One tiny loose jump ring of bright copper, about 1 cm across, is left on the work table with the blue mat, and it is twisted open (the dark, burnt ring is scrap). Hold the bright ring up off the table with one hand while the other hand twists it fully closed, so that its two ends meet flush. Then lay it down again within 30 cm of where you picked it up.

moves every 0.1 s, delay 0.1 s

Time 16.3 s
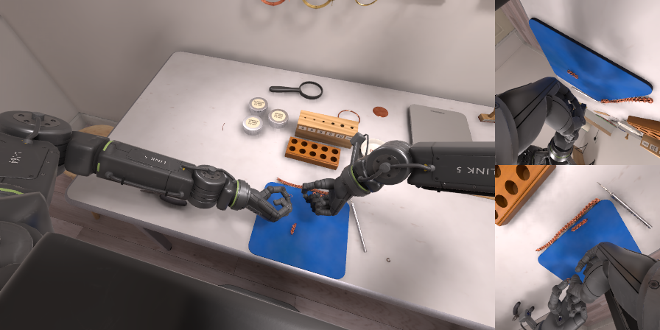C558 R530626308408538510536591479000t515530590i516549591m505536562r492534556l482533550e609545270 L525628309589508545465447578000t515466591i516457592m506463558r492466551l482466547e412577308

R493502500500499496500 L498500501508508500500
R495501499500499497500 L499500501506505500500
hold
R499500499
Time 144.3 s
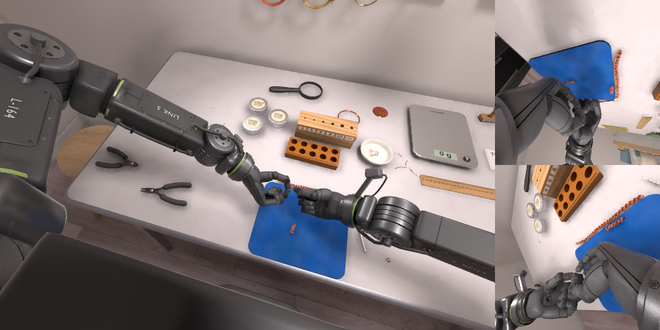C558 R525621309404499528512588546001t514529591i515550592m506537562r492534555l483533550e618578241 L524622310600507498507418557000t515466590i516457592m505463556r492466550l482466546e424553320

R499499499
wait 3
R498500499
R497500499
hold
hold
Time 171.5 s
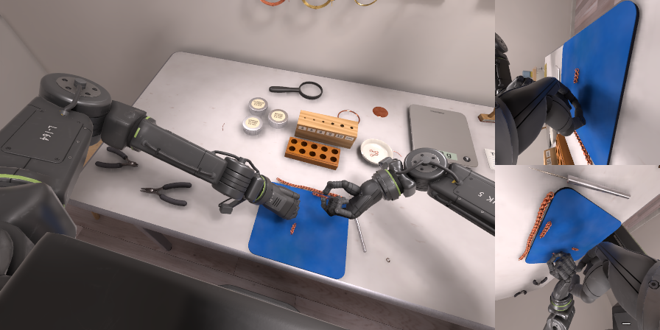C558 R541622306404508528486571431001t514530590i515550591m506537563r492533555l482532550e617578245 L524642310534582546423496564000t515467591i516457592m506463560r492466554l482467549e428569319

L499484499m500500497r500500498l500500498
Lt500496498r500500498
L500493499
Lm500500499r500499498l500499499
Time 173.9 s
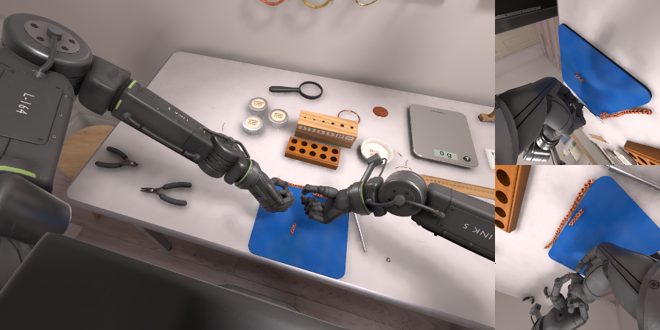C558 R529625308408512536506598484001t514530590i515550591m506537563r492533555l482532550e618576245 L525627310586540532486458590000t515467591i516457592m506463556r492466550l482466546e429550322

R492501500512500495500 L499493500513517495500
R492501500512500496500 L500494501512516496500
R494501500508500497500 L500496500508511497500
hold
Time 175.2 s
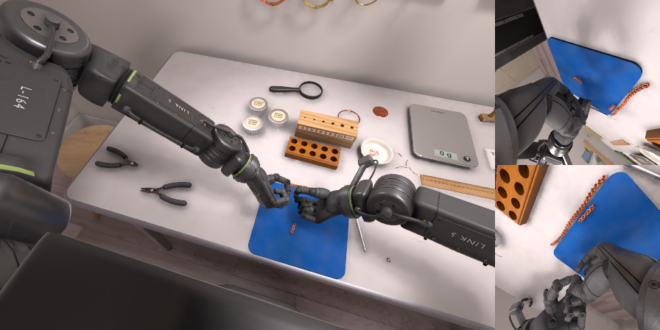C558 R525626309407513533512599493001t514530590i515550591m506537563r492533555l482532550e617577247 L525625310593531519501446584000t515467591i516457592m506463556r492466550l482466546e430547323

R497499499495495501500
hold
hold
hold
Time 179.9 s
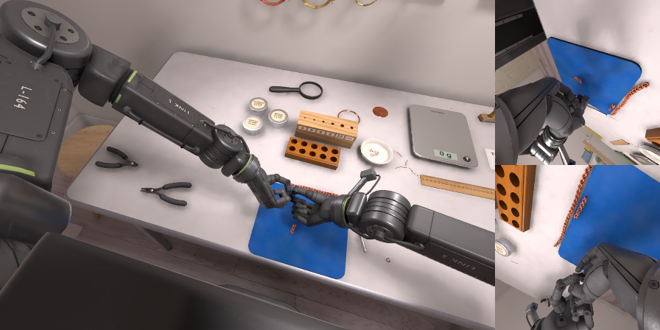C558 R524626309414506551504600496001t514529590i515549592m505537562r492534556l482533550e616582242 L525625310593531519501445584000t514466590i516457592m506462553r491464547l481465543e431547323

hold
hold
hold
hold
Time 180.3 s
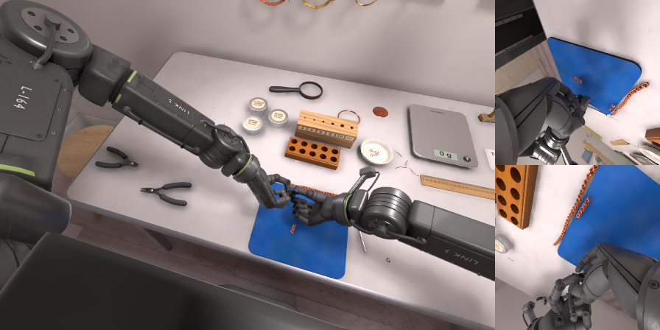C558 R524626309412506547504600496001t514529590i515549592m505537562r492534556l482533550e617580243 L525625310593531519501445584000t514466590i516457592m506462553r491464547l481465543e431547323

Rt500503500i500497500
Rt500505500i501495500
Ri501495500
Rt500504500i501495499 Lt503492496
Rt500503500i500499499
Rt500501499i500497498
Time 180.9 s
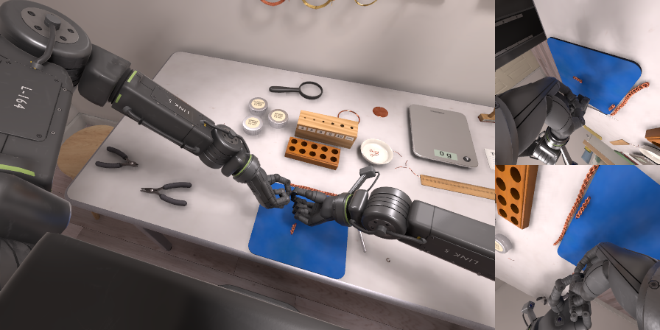C558 R524626309412506547504600496000t514534591i516545593m505537562r492534556l482533550e617580243 L525625310593531519501445584000t514466591i516457592m506462553r491464547l481465543e431547323

Rt501504497i501494496m500500498r500500498l500500498
Rt502507495i502491494m500500497l501500498
Rr500500497
Rm500500497l501501498
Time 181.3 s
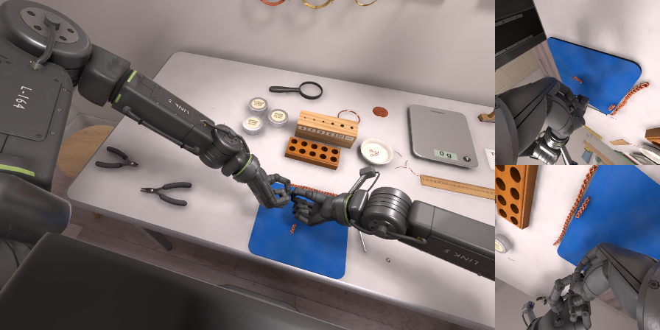C558 R524626309412506547504600496000t514534590i516545592m505537560r492534554l482533548e617580243 L525625310593531519501445584000t514466591i516457592m506462553r491464547l481465543e431547323

Ri502491495r500500498
Rm500500497r500500498l500500498
Rr500500498l500500498
hold
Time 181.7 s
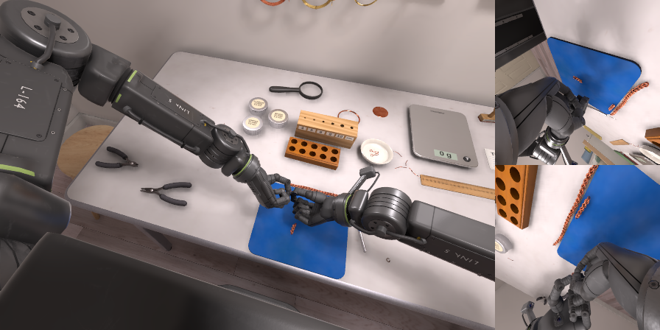C558 R524626309412506547504600496000t515534590i516545592m505537557r492534551l482533546e617580243 L525625310593531519501445584000t514466590i516457592m506462553r491464547l481465543e431547323

R500499500499500501500t501509495i502489493m500500498r500500498l500500498 Lt504490494i502510493
R500499500493499502500t502514491i503485489m500500498r500500498l500501498 Lt504484490i503515488
R499498500487499502500t503516489i504483487m500500498 Lt505482488i504516486
R499498501482499503500m500501498r500501498
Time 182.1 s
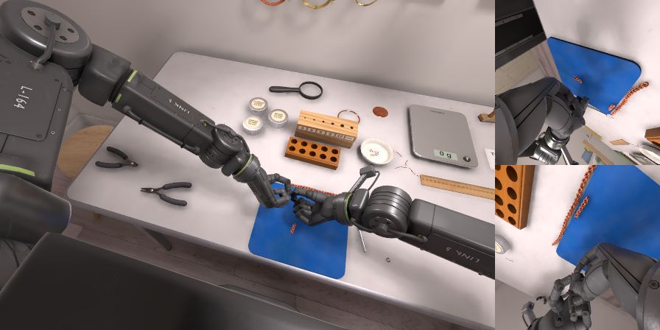C558 R524626309412507546503599489000t514534590i516544592m505537555r492534549l482534544e617579245 L525625310593531519501445584000t514466591i516457592m506462553r491464547l481465543e431547323

R499497501480500503500l500501499
R499497501479500504500i504482486e496492516
R499497501479499504500r500501499
R499497501479499504500
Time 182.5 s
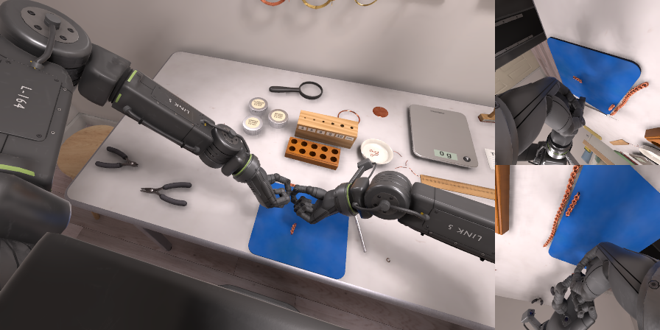C558 R524625309411515544499594466000t514535590i516545592m505538553r492535548l482535543e616576250 L525625310593531519501445584000t514467591i516458592m506462553r491464547l481465543e431547323

R498496501479499504500
R498496501479499504500
R498496502480499503500
R498497501486499502500
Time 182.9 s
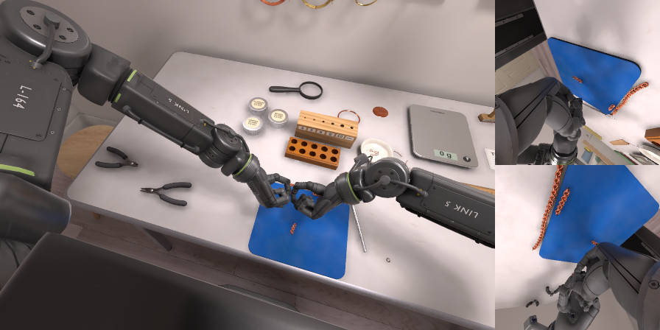C558 R524625309410521538496582444000t514535590i516545593m505538553r492535547l482535543e614576253 L525625310593531519501446584000t514467591i516458592m506462553r491464547l481465543e431547323

hold
R499498500498500501500
hold
hold
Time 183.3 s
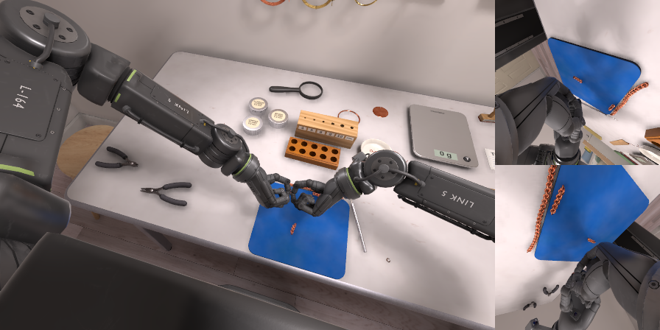C558 R524625309410522536495579439000t514535590i516545592m505538553r492535547l482535543e613576254 L525625310593531519501446584000t514467591i516458592m506462553r491464547l481465543e431547322

hold
hold
hold
R498498501494502503500
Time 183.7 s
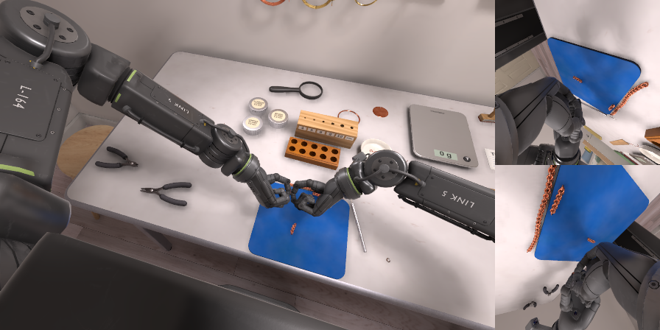C558 R524625309410522536495579438000t514535590i516545592m505538553r492535547l482535543e613576254 L525625310593531519501445584000t514467591i516458592m506462553r491464547l481465543e431547323

R498498501487505506500
R499498501483507509500
R499498501481507510500
R499498501481507510500
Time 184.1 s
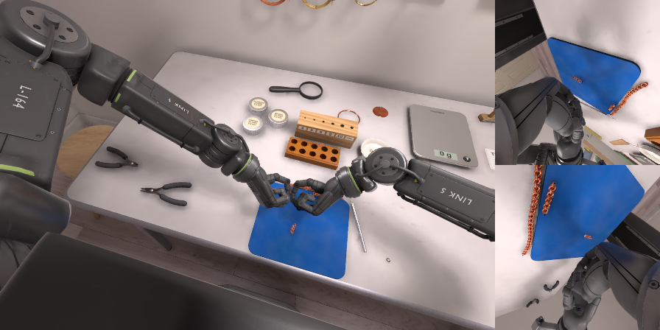C558 R524624310410521539484566427000t514535590i516545592m505538553r492535547l482535543e612579254 L525625310593531519501445584000t514467591i516458592m506462553r491464547l481465543e431547323

R499498501482506509500
R499498502488505507500
R498498501
hold
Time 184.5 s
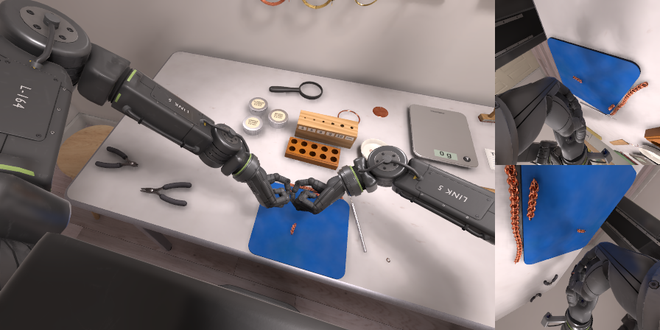C558 R524624310411520540474551418000t514535590i516545592m505538553r492535547l482535543e611581254 L525625310593531519501445584000t514467591i516458592m506462553r491464547l481465543e431547323

R498498501500500500500
hold
hold
R499498501497501502500
R499498501494501504500
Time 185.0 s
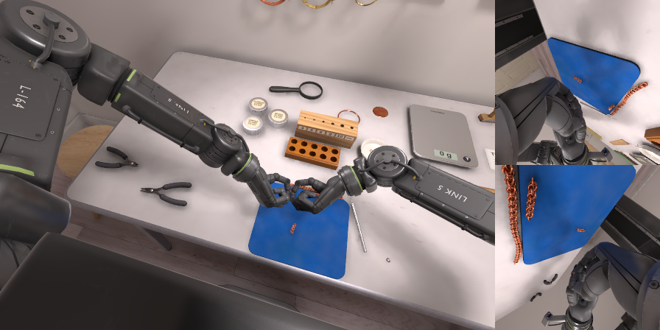C558 R524624310411520540474551418000t514535590i516545592m505538553r492535547l482535543e611581254 L525625310593531519501445584000t514467591i516458592m506462553r491464547l481465543e431547323

R499498501492502505500
R499498501493502504500
R498498501495501503500
hold
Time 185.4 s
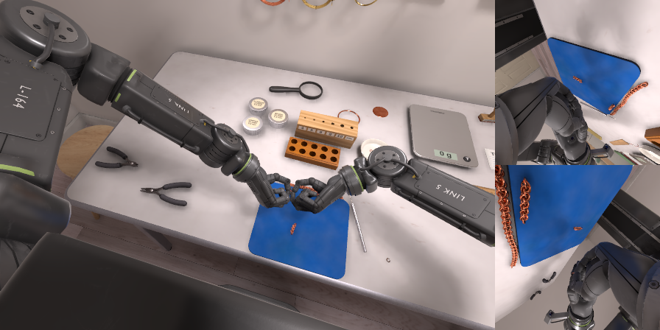C558 R524624310411519540471542414000t514535590i516545592m505538553r492535547l482535543e610582254 L525625310593531519501445584000t514467591i516458592m506462553r491464547l481465543e431547323

hold
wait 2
R499499500
R500500499
hold
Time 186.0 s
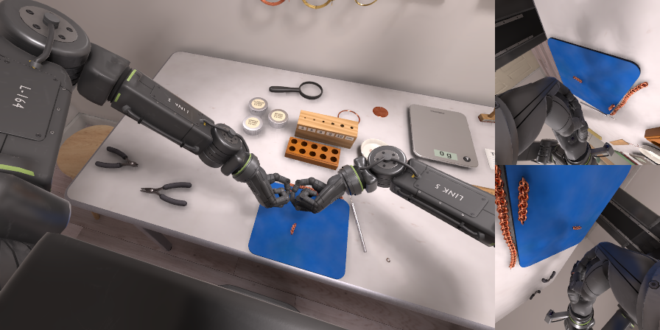C558 R524624310410519540470541414000t514535590i516545592m505538553r492535547l482535543e610583254 L525625310593531519501445584000t514467591i516458592m506462553r491464547l481465543e431547323

hold
hold
R499499500
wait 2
Rt503515490i504482484r499501500
Rt503512493i503486489r500501500
R499499499t501504498i501495497
Rt500499500i500501500r500499500
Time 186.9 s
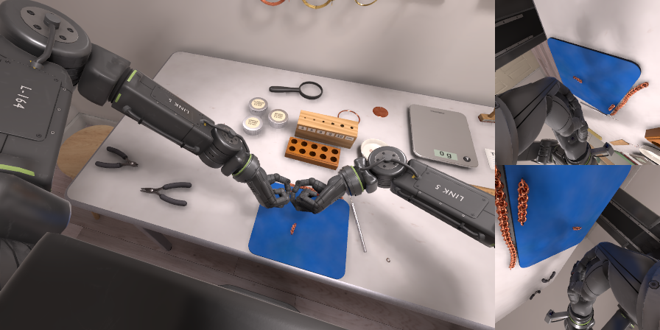C558 R524624310410519540470541414000t514535590i516545592m505538553r492536547l482535543e610583254 L525625310593531519501445584000t514467591i516458592m506462553r491464547l481465543e431547323

Rt500498500r500499500
Rt500497500i500502500
Rt500497500i500503500
Rt500497500i499504501
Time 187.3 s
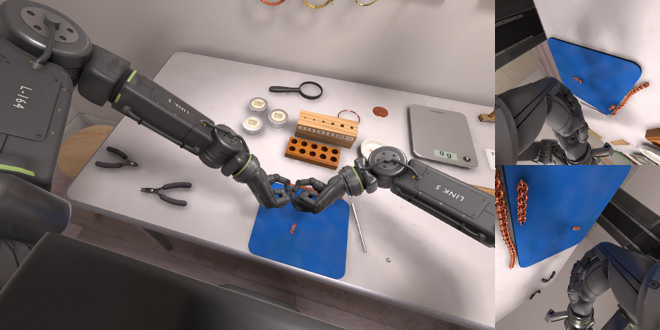C558 R524624310410519540470541414000t514533590i516546592m505538553r492535547l482535543e610583254 L525625310593531519501445584000t514467591i516458592m506462553r491464547l481465543e431547323

Ri499505501
Rt500499500
Ri499504501
R500500499
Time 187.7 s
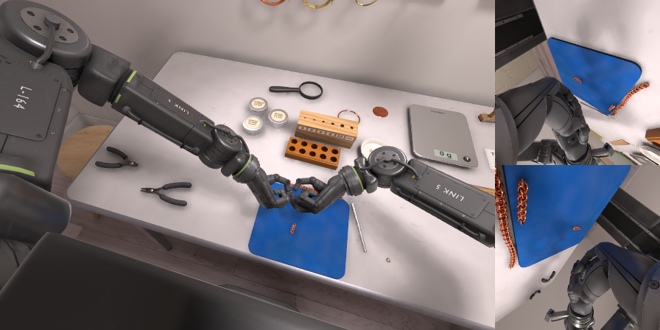C558 R524624310410519540470541414000t514531590i515549592m505538553r492535547l482535543e610583254 L525625310593531519501445584000t514467591i516458592m506462553r491464547l481465543e430547323

R502500498
R504499497
R508498496m500499502r500500501l500500501
R510497495t500499500i500499499m500499505r500500503l500499503 Lt506482488i504516487
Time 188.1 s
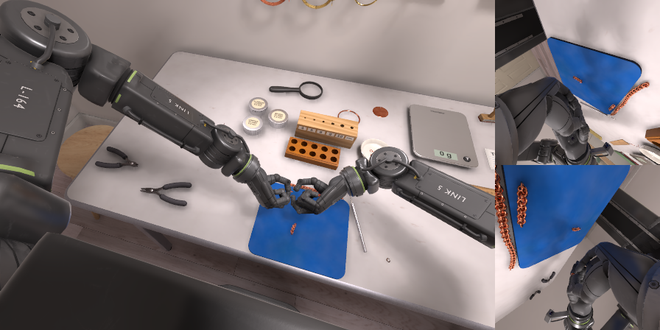C558 R525624309410519540470541414001t514531590i515551593m505538553r492535547l482535543e611582253 L525625310593531519501445584000t514467591i516458592m506462553r491464547l481465543e431547323

R508497495i500498499m500499506r500499503l501497504
R504498497m500499506r500499506l501498504
Rm500500502r500499504l500500502
Rm500500502r500500504l500500501
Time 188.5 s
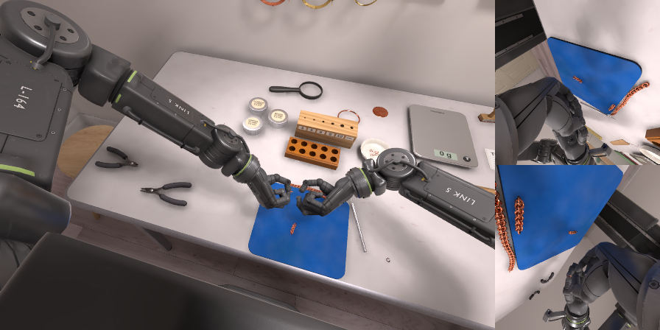C558 R528623308410519540470541414001t514530590i515550592m505536560r492534553l482533547e612582252 L525625310593531519501445584000t514467591i516458592m506462553r491464547l481465543e430547323

Rm500500502l500500501
Rm500500502r500500502l501499502
Rm500500502l500500501
Rl500500502
hold
R501499499 L500500499499500501500
R509497496 L499503499497500506500
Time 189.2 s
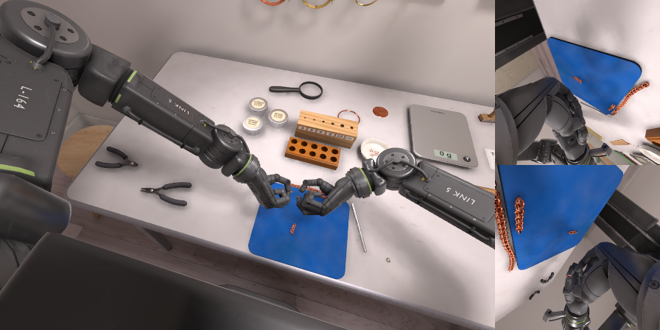C558 R528623308410519540470541414001t514530590i515550592m505536562r492534556l482533550e612582252 L525625310593531519501445584000t514467591i516458592m506462553r491464547l481465543e431547323

R518495493 L499506498495499513500
R524493490 L499508498494499517500
R527493489 L499509498494498519500
R527493489 L498509498493498520500
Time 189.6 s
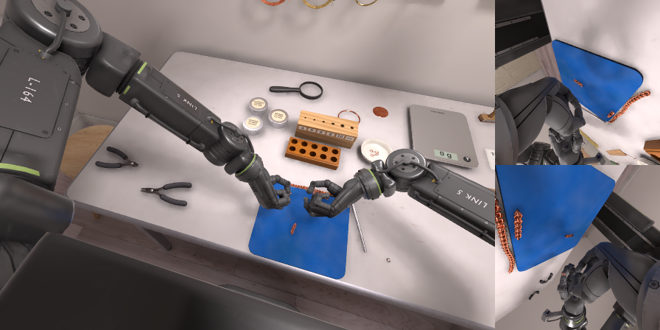C558 R534622306410519540470541414001t514530590i515550592m505536562r492534556l482533550e616579247 L525628310588545518508451587000t514467591i516458592m506462553r491464547l481465543e441539324

R525493490 L498509498493498520500e541479499
R516495493 L498509499493498520500e535486498
L498510498493498519500e530494498
R501499499 L498510499493498519500e528498498
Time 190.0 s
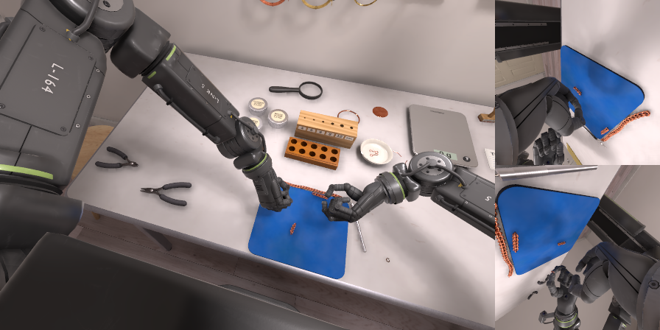C558 R541620303410519540470541414001t514530590i515550592m505536562r492534556l482533550e618577242 L524632309574566515516462591000t514467591i516458592m506462553r491464547l481465543e454533324

L498510499493498519500e526501498
L499510499493498520500e528502497
R499499499 L499511498494498519500e526506497
Re501497502 L499512498496499513500e518511499
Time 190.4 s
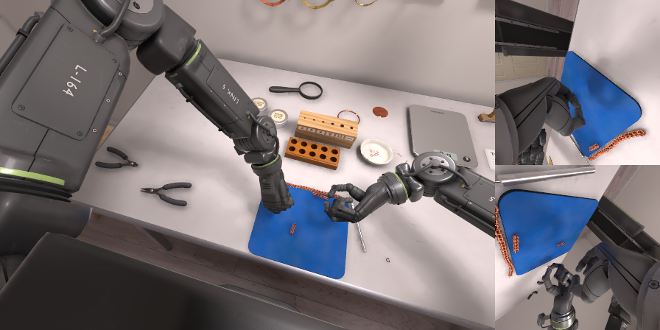C557 R542618302410519540470541414001t514530590i515550592m505536562r492534556l482533550e619575241 L523634307557582510521474594000t514467591i516458592m506462553r491464547l481465543e464532321

L499514499e509515501
L499513499e500517503
L498511499
L499507499500500500500
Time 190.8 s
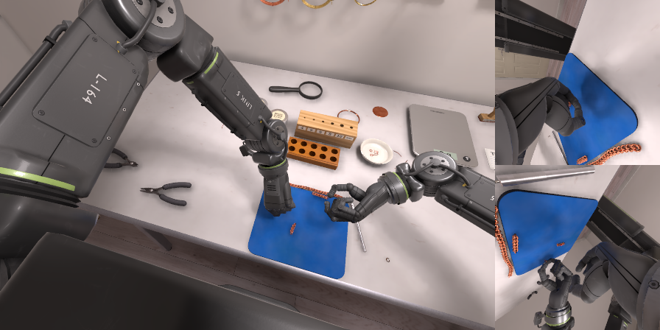C558 R541620303410519540470541414001t514530590i515550592m505536562r492534556l482533550e618576243 L522641309549587508523478595000t514467591i516458592m506462553r491464547l481465543e464538323

L499503500
hold
hold
hold
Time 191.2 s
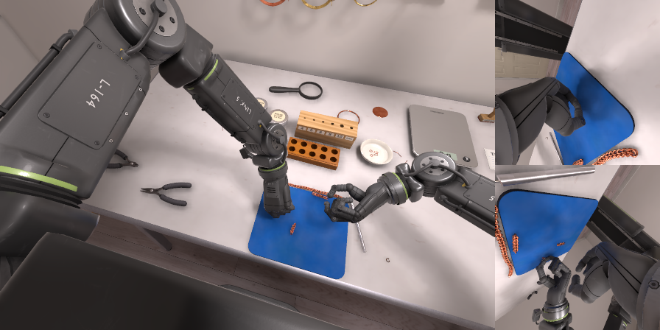C557 R542618301410519540470541414001t514530590i515550592m505536562r492534556l482533550e619574241 L523640307549587508523479595000t514467591i516458592m506462553r491464547l481465543e465537321

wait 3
R498500500
hold
hold
R499499499
L498499499t507481487
hold
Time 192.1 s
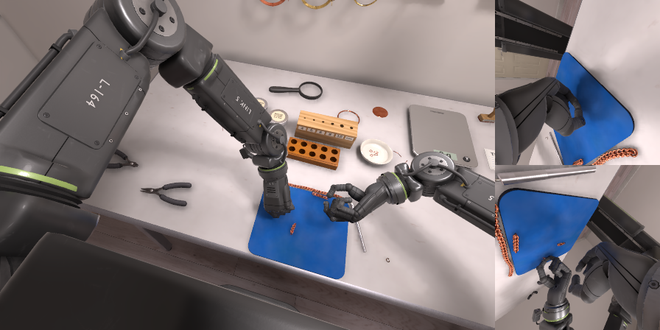C557 R542618302410519540470541414001t514530590i515550592m505536562r492534556l482533550e619574242 L523640307549587508523479595000t514467591i516458592m506462553r491464547l481465543e465537322

L499500500
L499501500e498506501
L499502499e494509502
L499502499e494509502
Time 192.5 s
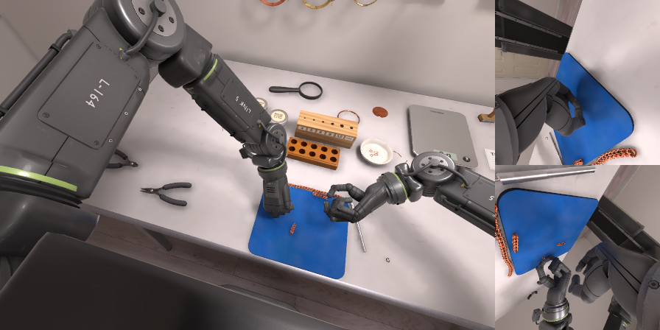C557 R542618302410519540470541414001t514530590i515550592m505536562r492534556l482533550e619574242 L523641307549587508523479595000t514466591i516457592m506462553r491464547l481465543e464538322

Le497505501
hold
hold
hold
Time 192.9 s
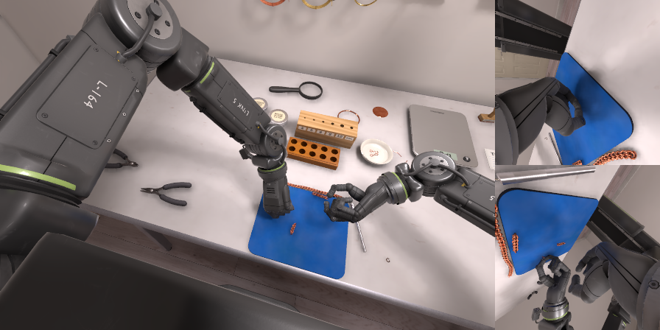C558 R541620303410519540470541414001t514530590i515550592m505536562r492534556l482533550e619576243 L522643309549587508523479595000t514466591i516457592m506462553r491464547l481465543e463541324

hold
Lt504490495i502509494
Lt500501500i500501500
Li500499500
Lt500502500i500498500
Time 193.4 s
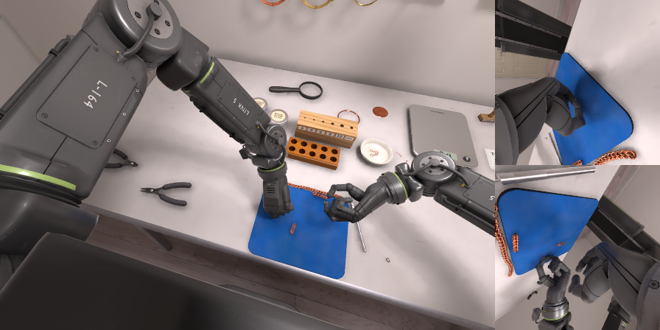C558 R541620303410519540470541414001t514530590i515550592m505536562r492534556l482533550e618576243 L522643309549587508523479595000t514467591i516458592m506462553r491464547l481465543e463541324

Lt500503500i500497500
Lt500506500i499492500m500501503r500500501l500500501
Lt500510501i498489500m500501506r500502505l501502503
Lt500507500m500502506r500501503l500501503
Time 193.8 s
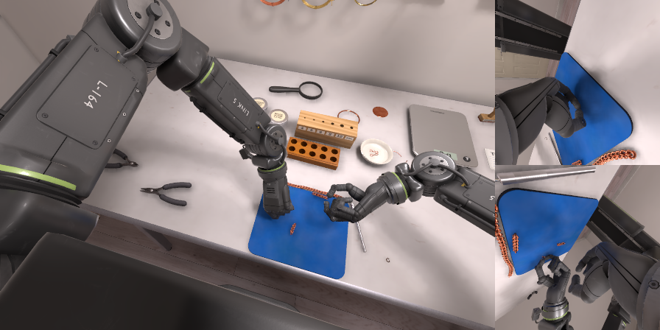C558 R541620303410519540470541414001t514530590i515550592m505536562r492534556l482533550e618576243 L522643309549587508523479595001t514471591i516452592m506463554r491464548l481465544e463541324

Lt500503500i499494500m499500506r500502505l501502505
Li499496500r500501504
L499499499i500497500m500499503
L499497499m500500502
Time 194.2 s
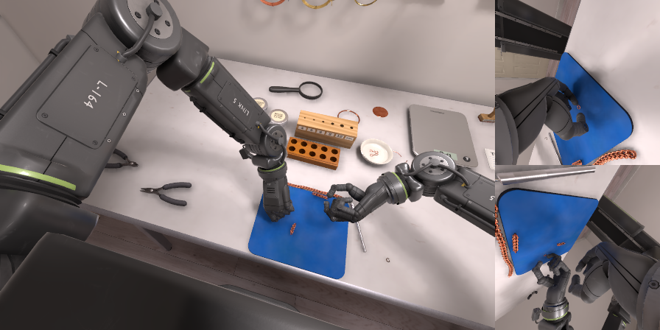C558 R541620303410519540470541414001t514530590i515550592m505536562r492534556l482533550e618576243 L522643309549587508523479595009t514476591i514445591m505463561r491466553l482467549e463541324

L498493500r500500502l500500501e493499501
L497487500i500501500e489496501
L493478501e478493502
L486468503e469487501
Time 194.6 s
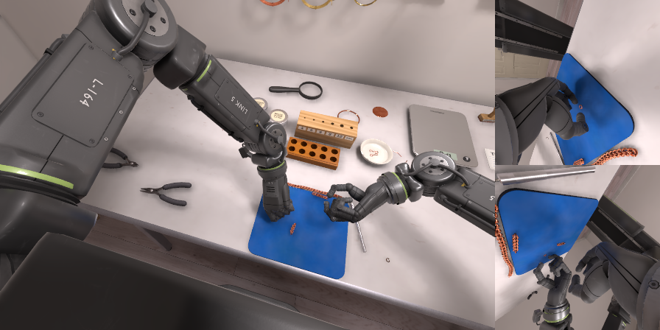C558 R541620303410519540470541414001t514530590i515550592m505536562r492534556l482533550e618576243 L522640309549587508523478595009t514476591i515444592m505464562r491466556l482467550e459540324

L476460505i500501500e455484500
L467456507e444486497
L462458508e440491494
L461463508e442497491
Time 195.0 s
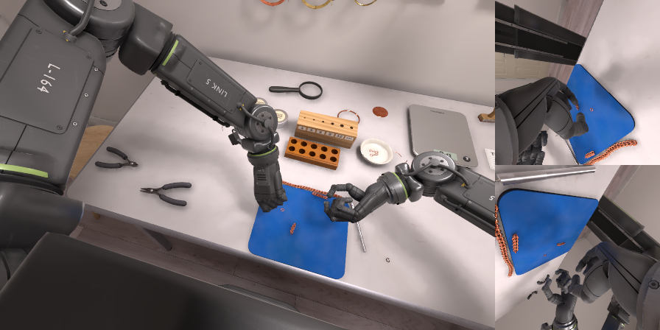C558 R541620303410519540470541414001t514530590i515550592m505536562r492534556l482533550e618576243 L513627311549587508523478595009t514476591i515445592m505464562r491466556l482467550e441534323

L469474506e454500491
L481485503
hold
hold
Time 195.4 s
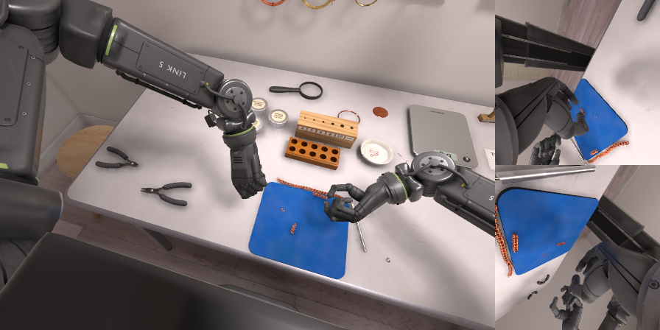C557 R542618302410519540470541414001t514530590i515550592m505536562r492534556l482533550e620574242 L505616311549587508523478595009t514476591i515445592m505464562r491466556l482467550e430532319

hold
hold
hold
hold
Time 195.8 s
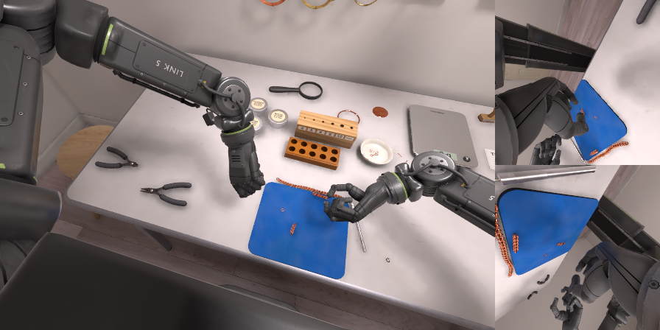C557 R542618302410519540470541414001t514530590i515550592m505536562r492534556l482533550e619574242 L504616311549587508523479595009t514476591i515445592m505464562r491466556l482467550e430532319

hold
hold
hold
hold
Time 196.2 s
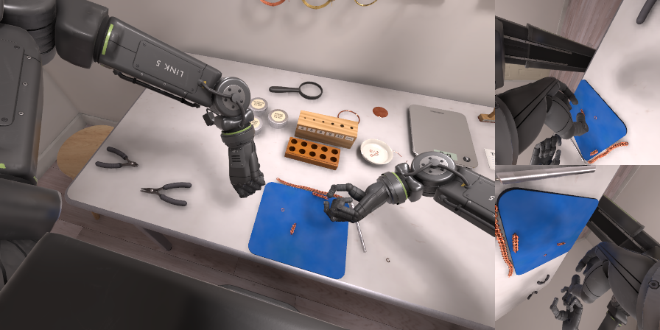C557 R542618302410519540470541414001t514530590i515550592m505536562r492534556l482533550e619574242 L504616311549587508523479595009t514476591i515445592m505464562r491466556l482467550e430532319

hold
hold
hold
hold
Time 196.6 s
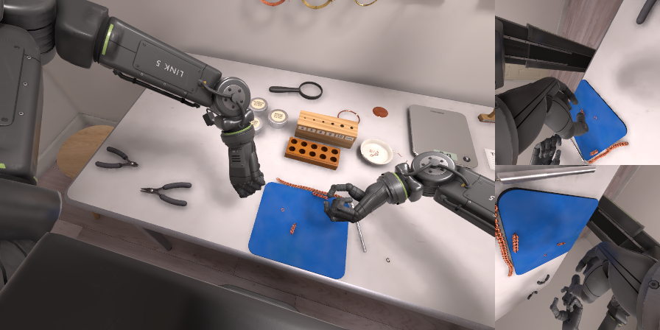C557 R542618302410519540470541414001t514530590i515550592m505536562r492534556l482533550e619574242 L504616311549587508523479595009t514476591i515445592m505464562r491466556l482467550e430532319

done
